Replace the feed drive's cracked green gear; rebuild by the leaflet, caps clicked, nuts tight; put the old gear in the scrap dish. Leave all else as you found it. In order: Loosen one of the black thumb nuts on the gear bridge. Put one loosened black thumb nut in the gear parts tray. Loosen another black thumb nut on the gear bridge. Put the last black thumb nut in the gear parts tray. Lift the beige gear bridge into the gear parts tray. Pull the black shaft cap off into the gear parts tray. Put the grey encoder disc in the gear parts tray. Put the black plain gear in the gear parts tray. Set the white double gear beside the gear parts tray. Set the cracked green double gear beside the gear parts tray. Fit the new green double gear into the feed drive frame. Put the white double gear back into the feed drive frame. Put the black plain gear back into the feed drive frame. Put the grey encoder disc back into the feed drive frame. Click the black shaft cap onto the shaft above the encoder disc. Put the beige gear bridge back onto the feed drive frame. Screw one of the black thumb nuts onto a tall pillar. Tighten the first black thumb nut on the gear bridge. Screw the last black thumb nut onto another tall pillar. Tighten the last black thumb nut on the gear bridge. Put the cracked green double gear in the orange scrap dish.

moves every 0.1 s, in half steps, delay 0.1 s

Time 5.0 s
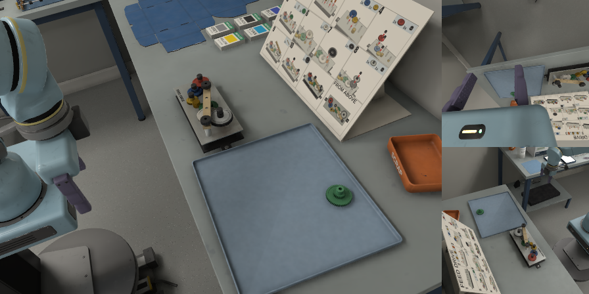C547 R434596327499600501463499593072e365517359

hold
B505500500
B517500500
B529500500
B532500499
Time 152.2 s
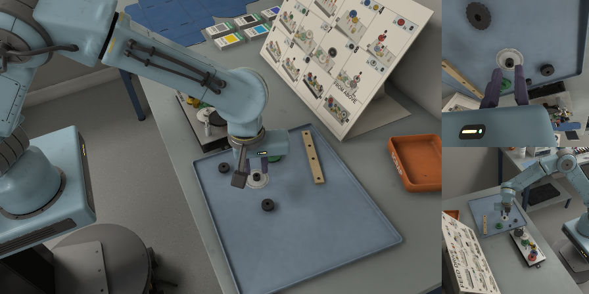C547 R499639355500600500400500497023e430545350

hold
R501506503
R501512503497500501500
R501520503
R499524502
R500522500
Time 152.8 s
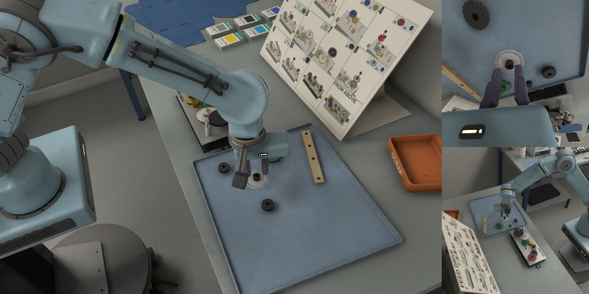C547 R499642355500600499400500497023e432546351

R500516500500500500486
R504508500
R507502499
hold
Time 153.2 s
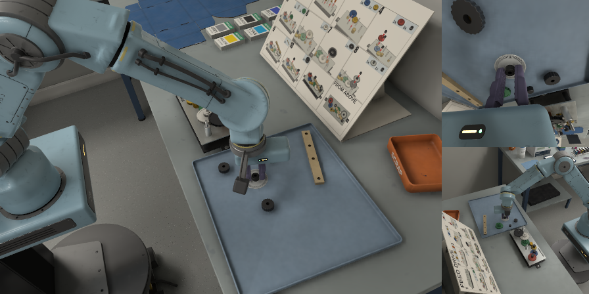C547 R499645355500600499400500497015e433548350

hold
hold
R500490500
R500478500
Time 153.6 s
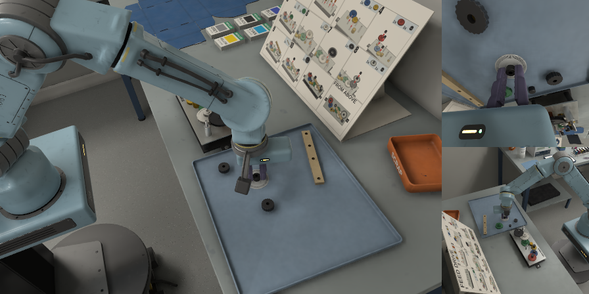C547 R500645355500600499400499497014e433548350

R500456500
R498440504
R493428517
R486426531
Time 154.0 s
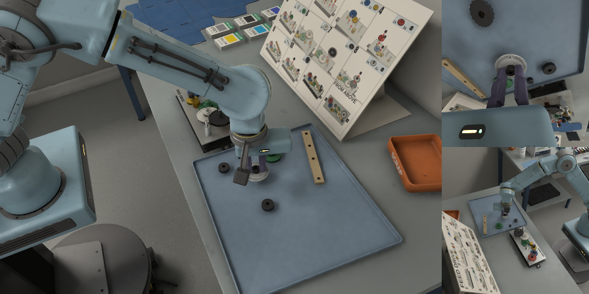C547 R499635356500600499400500497014e428542352

R475434552
R465448570
R460466587
R458484591
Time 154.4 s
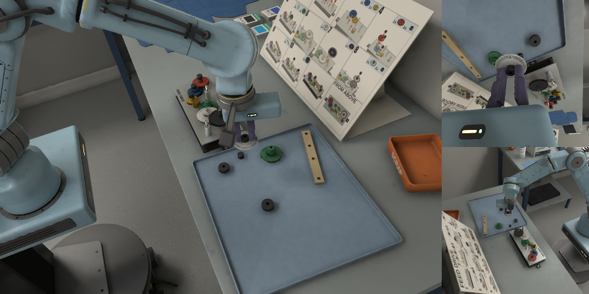C547 R493622368500600499400500497014e420535360

R457496595
R460502587
R468514569
R477522549
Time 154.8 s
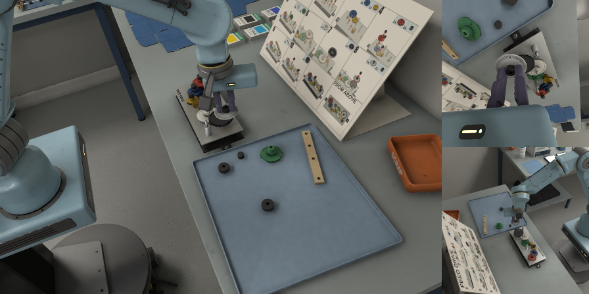C547 R485621387500600499400500497014e416532367

R486524527
R494518513
R498510504
hold
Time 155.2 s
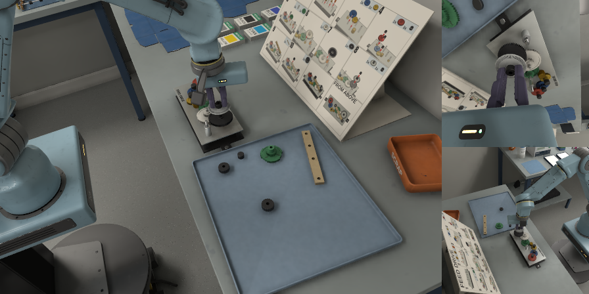C547 R482625392500600499400500497014e417532369

hold
hold
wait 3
R500502500503500499500
R501504503
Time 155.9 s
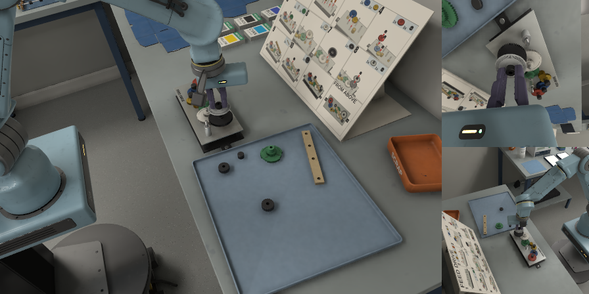C547 R482626392500600500400500497014e417532369

R499506502
R499510502
R500510500
R500510500
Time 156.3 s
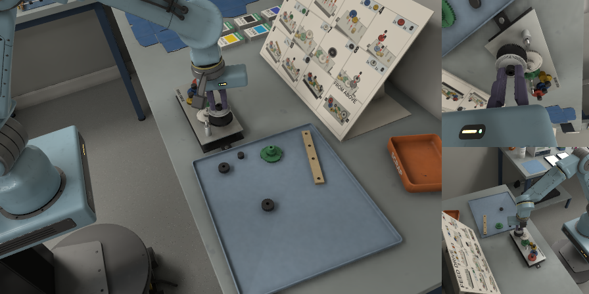C547 R482627393500600500400500497014e418533369

R500510500
R500512500
R500512500
R500510500
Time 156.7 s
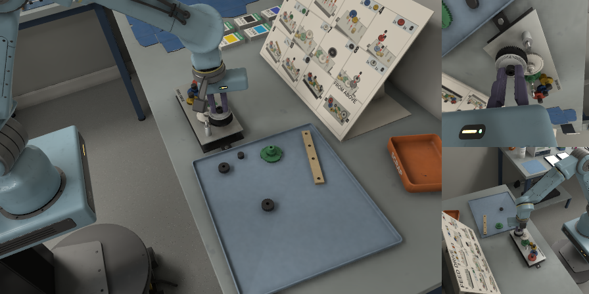C547 R482630393500600500400500497014e419533369

R501508498
R500510500
R500510500
R500510500
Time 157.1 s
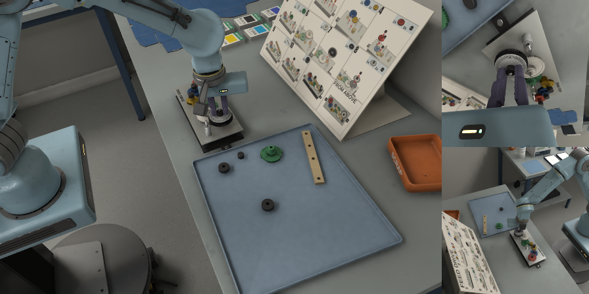C547 R482632393500600500400500497014e420534369

R500508500
hold
hold
R496502498500500500510
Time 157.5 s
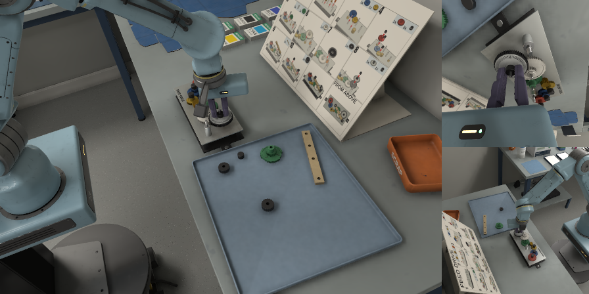C547 R482632393500600500400500497014e420534369

R494500499500500500508
hold
hold
R500490500
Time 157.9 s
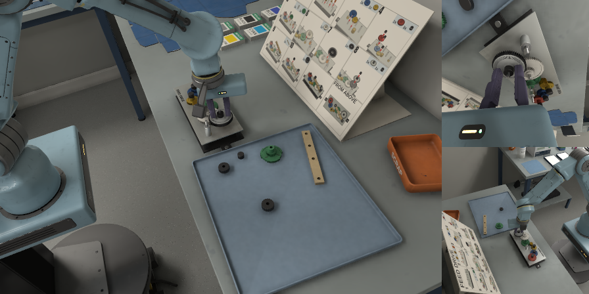C547 R481633393500600500400500497023e420534369

R500478500
R500462500
R502452496
R506458485
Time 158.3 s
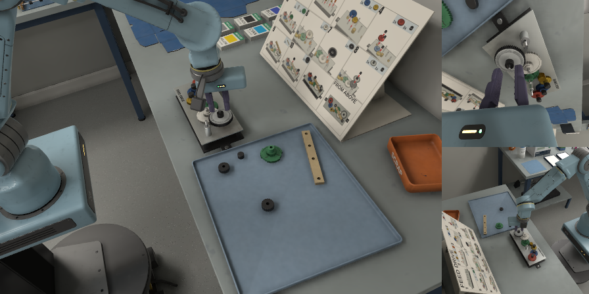C547 R481625392500600500400500497023e416531369

R512472472
R523488453
R532496437
R535504428
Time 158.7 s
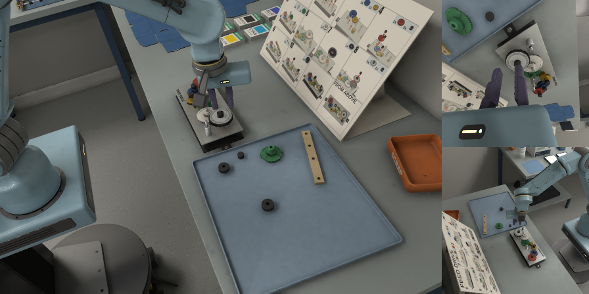C547 R485621385500600500400500497023e415531366

R531506433
R525518448
R516532468
R508548486
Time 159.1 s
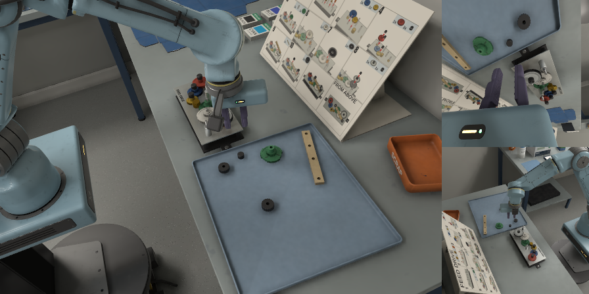C547 R491625372500600500400500497023e421535360

R502556494
R500556500
R500548500
R499534502
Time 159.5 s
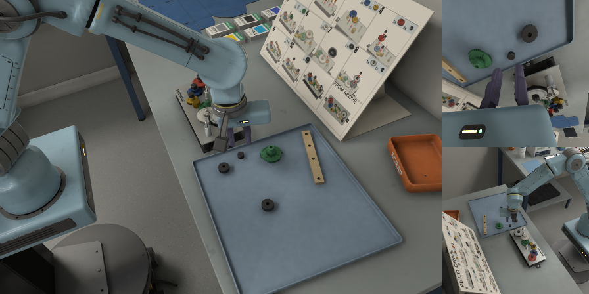C547 R492637371500600500400500497023e426539359

R500520500
R500510500
R500504500
hold
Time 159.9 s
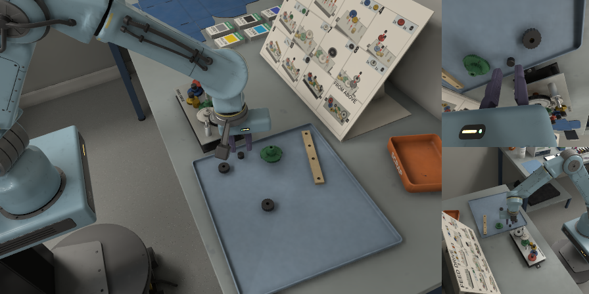C547 R491640371500600500400500497023e427540359

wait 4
R498506499
R498512499
R498520499
R500524500
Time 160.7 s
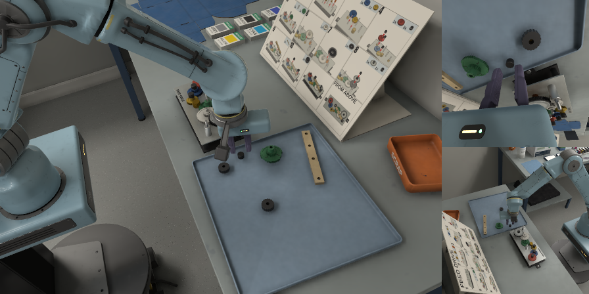C547 R491641371500600500400500497023e428541359

R500522500
R500514500499500502485
R502508501
R506504501500500500500
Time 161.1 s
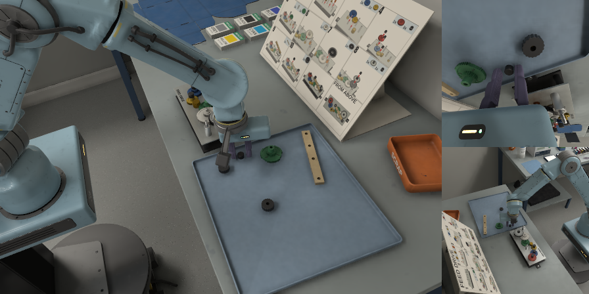C547 R491645371499600500400499497019e430543359

hold
R503500499
hold
hold
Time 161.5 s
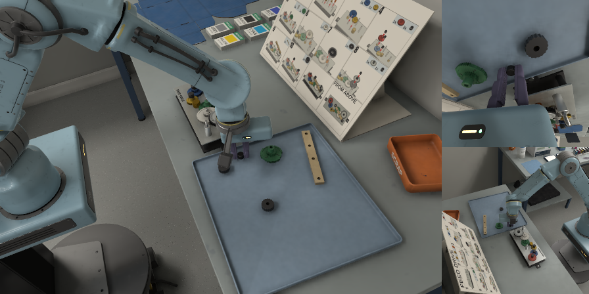C547 R492645371500600500400500497014e430543359

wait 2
R500490500
R500476500
R500454500
R500438500
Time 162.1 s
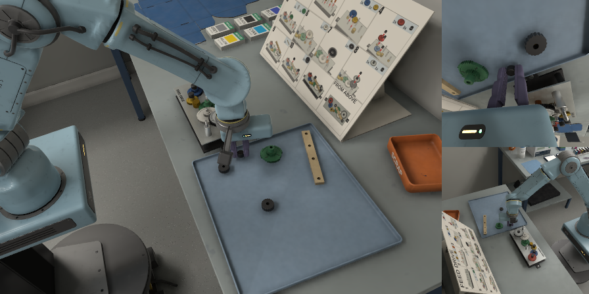C547 R492642371500600500400500497013e428541359

R500428500
R499426502
R498434506
R495448511
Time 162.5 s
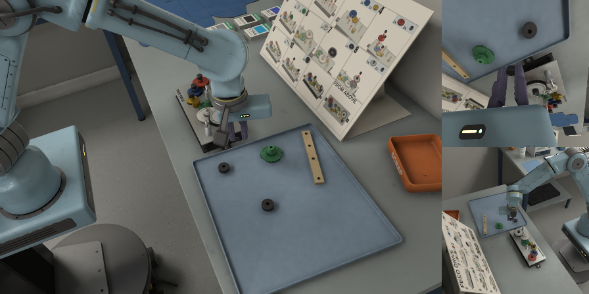C547 R492628371500600500400500497013e423537359

R486470527
R478486545
R470498565
R466504574
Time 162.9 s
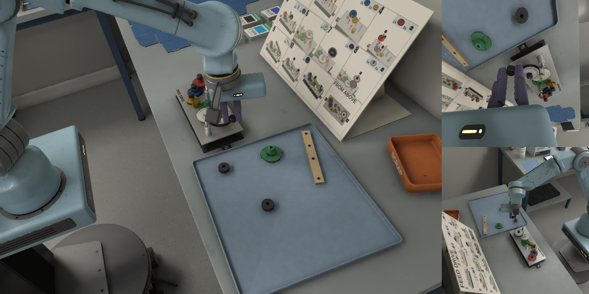C547 R489621378500600500400500497013e417533364

R468512569
R476522551
R487524529
R494518515
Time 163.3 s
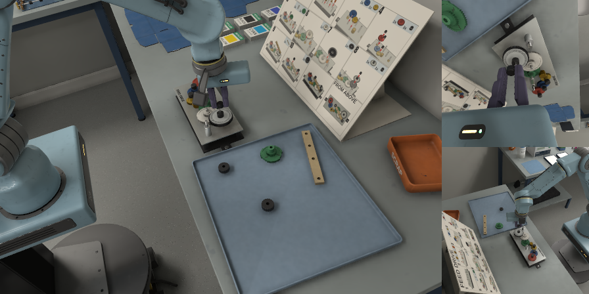C547 R483623390500600500400500497013e416532368

R498510504
hold
hold
hold
hold
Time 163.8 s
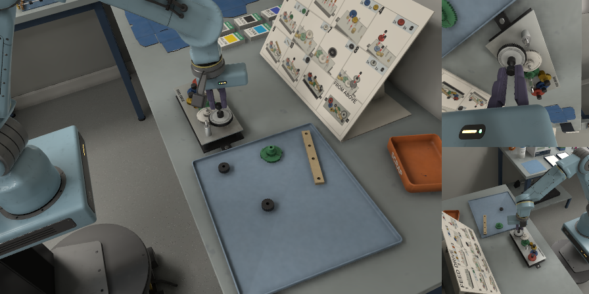C547 R482626392500600500400500497013e417532369

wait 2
R500502500
R500504500
R502508501
R502510501
R500512500
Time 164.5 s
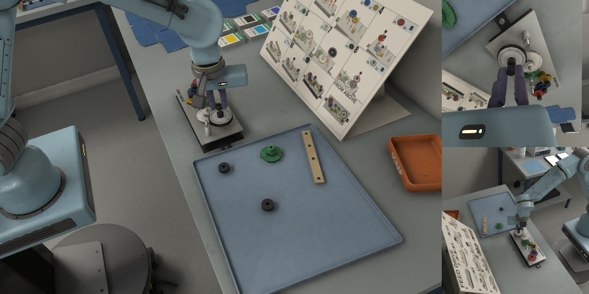C547 R482627392500600500400500497013e418532369

R498510499
R500512500
R500516500
R501518498
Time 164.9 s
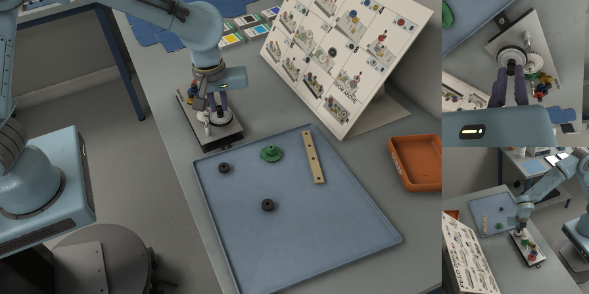C547 R482629392500600500400500497013e419533369

R501512498
R501516498
R501520498
R501524498
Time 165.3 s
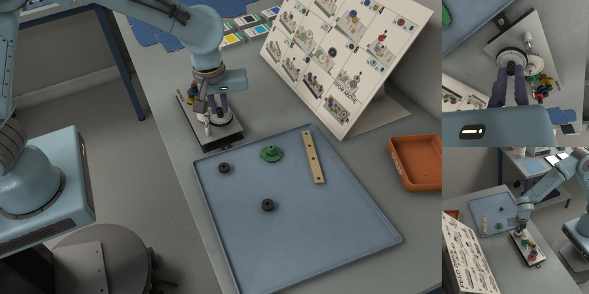C547 R482630393501600500400501497013e419533369

hold
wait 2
R501516498
R501510498
R501504498
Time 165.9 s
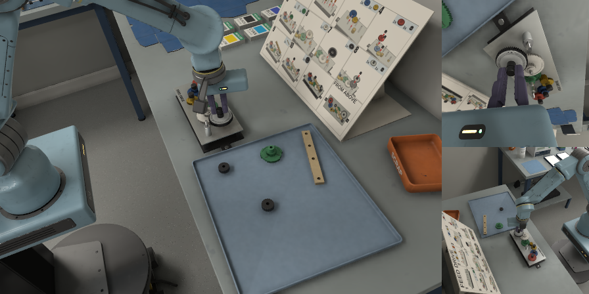C547 R482630393500600500400500497013e419533369

R501498498
R501496498
hold
hold
R497496497501500498510
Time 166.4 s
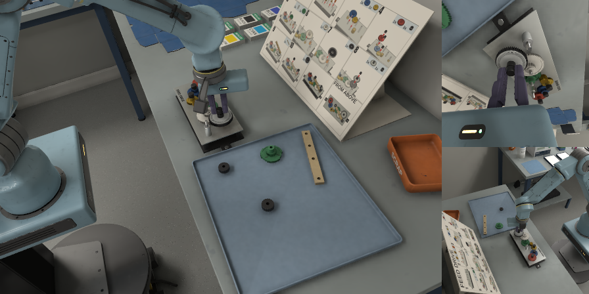C547 R482630393499600500400499497013e419533369

R494496498501500498508
hold
R497498501
R498490499
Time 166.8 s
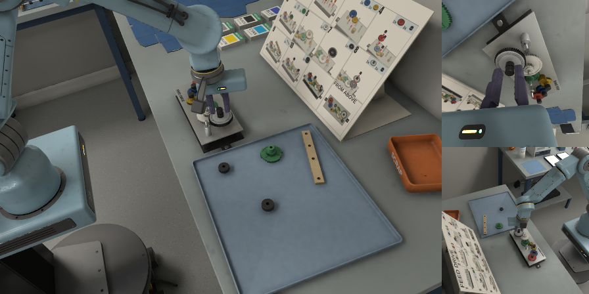C547 R481629392500600501400500497022e418533369

R500480500
R506468496
R513462490500500500503
R529472478
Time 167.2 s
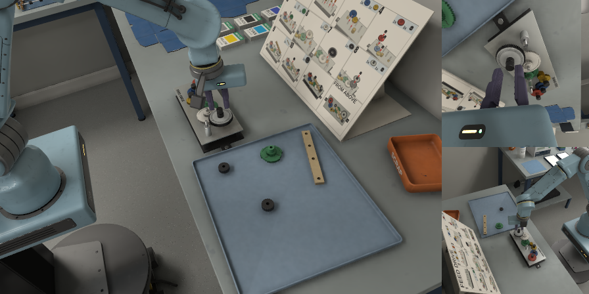C547 R482624392500600501400500497022e416531368

R547490468
R568500453
R581500444
R586504437
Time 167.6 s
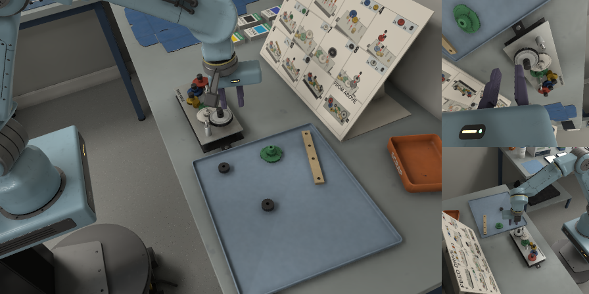C547 R493621384500600501400500497025e424537365

R586508437
R586518437
R582532442
R572548450498500499500
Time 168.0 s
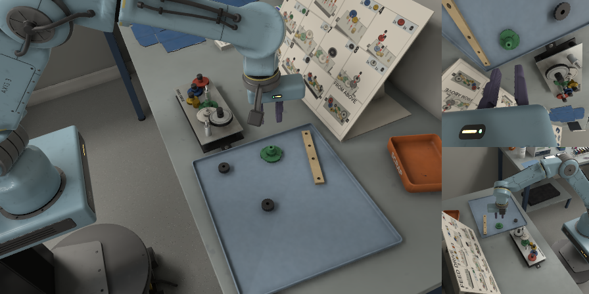C547 R512624370500600501400500496025e437550360

R557560459
R534560476
R519554486
R508536497
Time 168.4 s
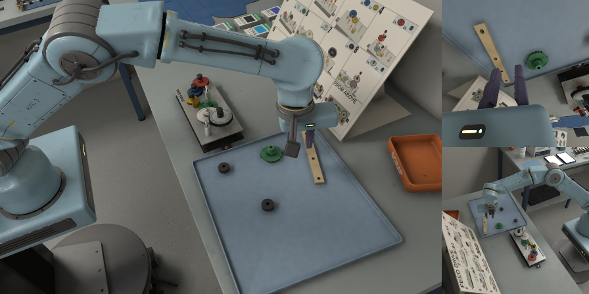C547 R523636363500600500400500496025e446562357

R503522499
R500510500
Re501502492
hold
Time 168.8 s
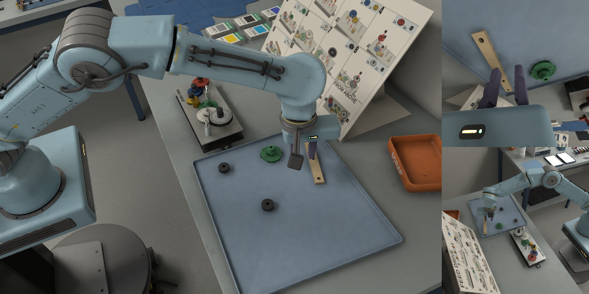C547 R524640363500600500400500496025e447563357

hold
hold
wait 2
R500492500
R500484500
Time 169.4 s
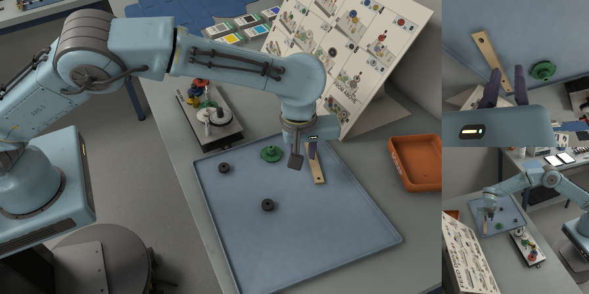C547 R524640363500600500400500496025e447563356

R501480503
R507484505
R519500512
R527516518
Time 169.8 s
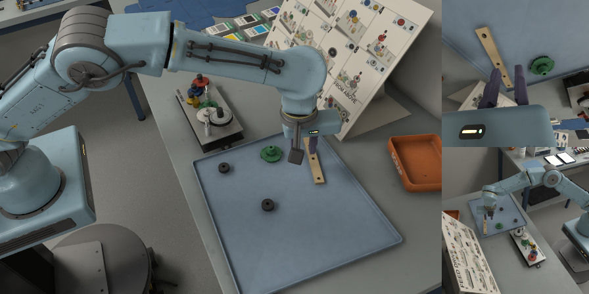C547 R525637363500600500400500496025e447563357

R526522520
R519516512
R510508507
hold
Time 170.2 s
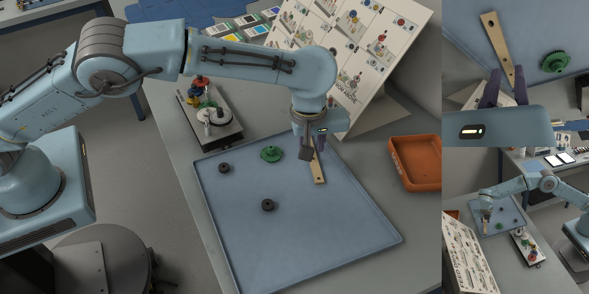C547 R529640367500600500400500496025e451569360

hold
hold
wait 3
R501504498
R501510498
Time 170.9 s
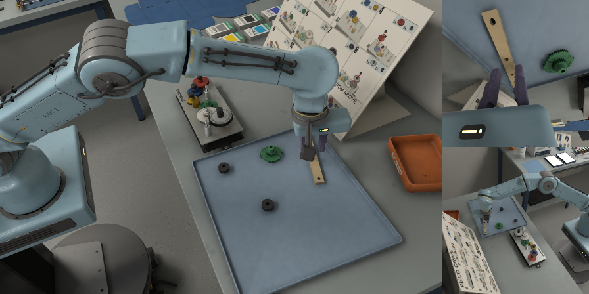C547 R530641367500600500400500496025e451569360

R501518498
R500522500
R500520500
R502512501500498500485
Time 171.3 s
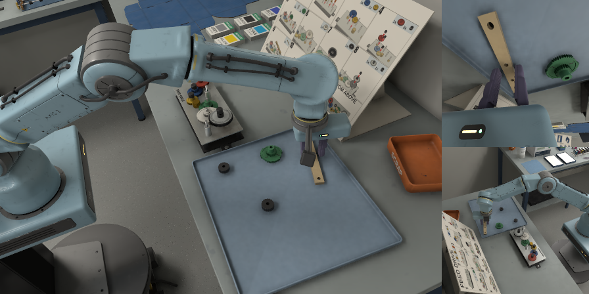C547 R530645367500600500400500496025e452571359

R504506500
R506502501
hold
hold
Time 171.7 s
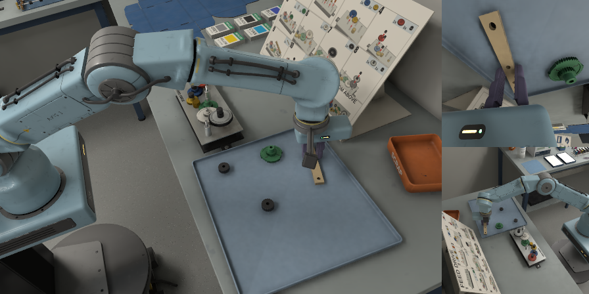C547 R531645367500600500400500495017e453572360

hold
R500490500
R500476500
R500454500
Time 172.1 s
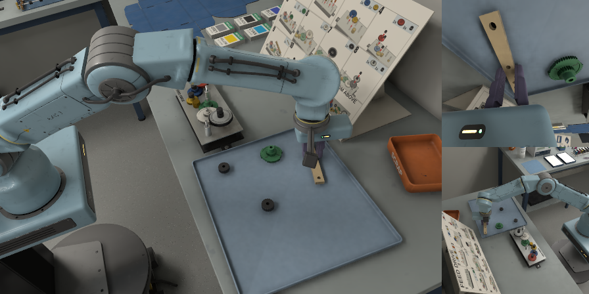C547 R531643367500600500400500495017e452571360

R497436501
R488424508
R474424515
R453434528
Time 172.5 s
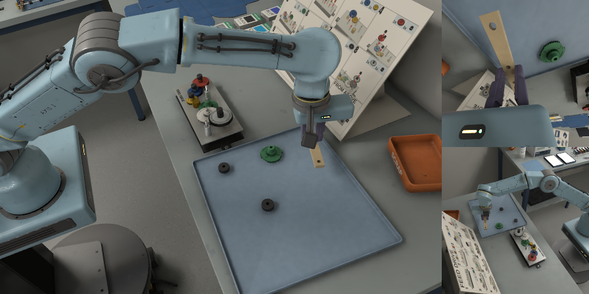C547 R528628368500600500400500496017e448564361

R434448541
R419470550
R409490554
R406498555501502503500
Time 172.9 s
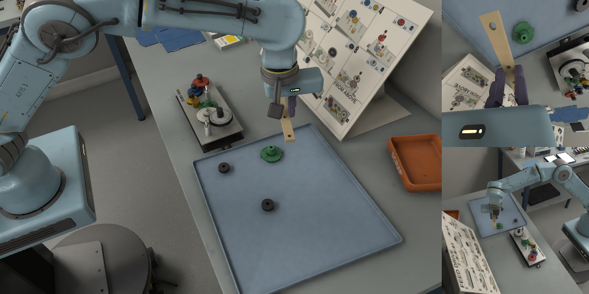C547 R511621378500600500400500496017e435547364

R403498558
R406500555
R405500557
R409500554
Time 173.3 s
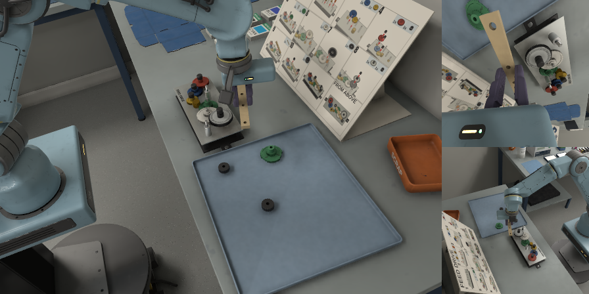C547 R491621390500600500400500497017e421535368

R414502552
R430510541
R447520532
R471524518
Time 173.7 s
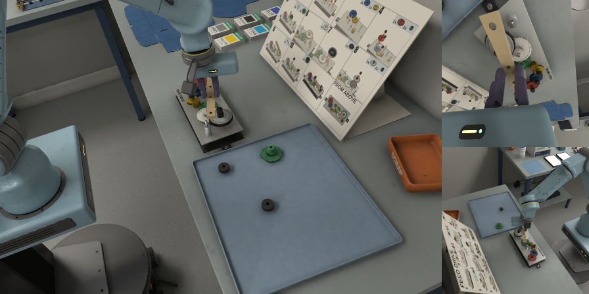C547 R475623399500600500400500497017e412529372

R488520508
hold
R500502500
R500500500
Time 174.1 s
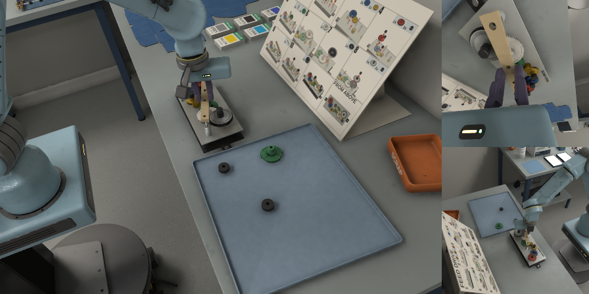C547 R473626400499600500400499497017e413529372

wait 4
R500502500
R502504501499500497500
R503506499
R500508500
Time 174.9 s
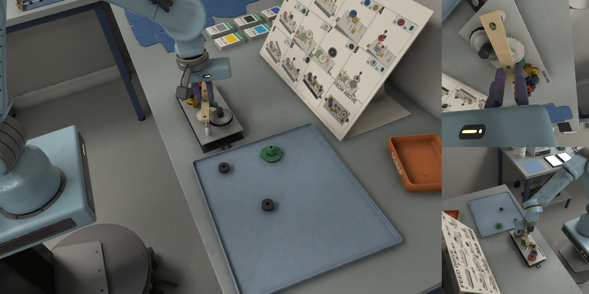C547 R474627400501600500400501497017e413529373

R500510500
R500512500
R501510498
R500510500
